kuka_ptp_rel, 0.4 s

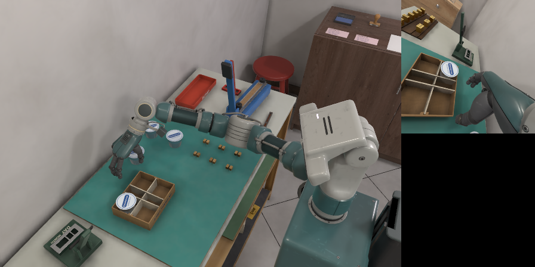R joints 71 25 -54 57 88 -78 -49, 677 -82 905, -1 2 -100, 31 95 1, 79, tips 15 0 125, 24 94 125, 6 94 126, -10 41 65, -22 40 59. Torso joints 634. Base. Camera 93 513 1838, 33 -64 -69, -88 -47 1

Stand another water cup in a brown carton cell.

PTP_REL {A1 1.46, A2 2.10, A3 1.26, A4 -6.51, A5 -4.08, A6 3.92, A7 5.39}
